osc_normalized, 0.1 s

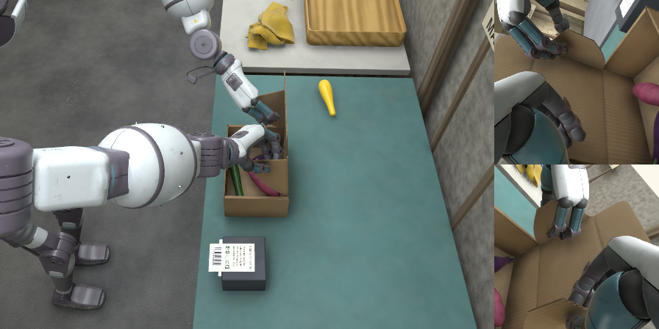R 789 -108 224, 51 -2 -86, 38 90 21, 9, tips 21 46 150, 30 73 152, 6 78 152. L 790 97 181, 64 7 -76, -35 91 -21, 32, tips 20 -27 154, 30 -78 155, 6 -80 154. Base. Camera 750 -792 1168, -1 58 -81, 100 2 0

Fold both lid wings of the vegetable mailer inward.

[-0.009, 0.008, -0.005, -0.030, -0.005, 0.022, 1.00, 0.000, 0.000, 0.000, 0.000, -0.007, -0.004, 0.000, -0.007, 0.001, -0.006, -0.005, -0.013, 0.030, -0.018, -0.017, 0.55, 0.000, 0.000, 0.000, 0.000, 0.009, 0.000, 0.000, 0.010, -0.002, 0.000, 0.000, 0.000]
